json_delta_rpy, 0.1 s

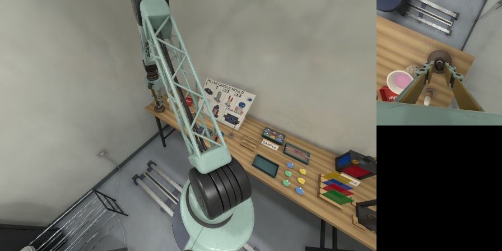R 803 -417 862, 0 0 -100, 97 24 -1, 35. Camera 28 148 1586, 40 -52 -75, -79 -61 0

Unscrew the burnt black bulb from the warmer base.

{"arm": {"rotation": {"roll": 0.0, "pitch": 0.0, "yaw": -9.1}}}
